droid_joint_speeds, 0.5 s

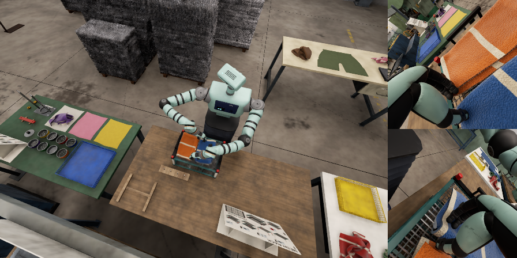R joints 67 72 -56 125 122 -67 -8, 380 -127 986, 0 0 -100, 1 100 0, 30, tips 13 18 104, 17 61 105, 3 60 105. L joints 84 11 -47 56 103 -83 -4, 554 -125 988, 0 0 -100, -17 99 0, 30, tips 12 -18 104, 18 -61 105, 3 -60 105. Torso joints 248. Base. Camera 992 -32 2125, -51 -14 -85, -29 96 2

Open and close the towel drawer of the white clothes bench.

[0.04, 0.01, 0.01, 0.00, 0.04, -0.02, 0.02, 0.62, 0.000, 0.003, 0.000, 0.001, -0.004, -0.001, 0.000, 0.000, 0.000, 0.02, 0.01, 0.01, 0.00, 0.02, -0.02, 0.02, 0.62, 0.000, -0.002, -0.001, 0.000, 0.003, 0.000, 0.000, 0.000, 0.000, 0.000, 0.000, 0.000, 0.000]
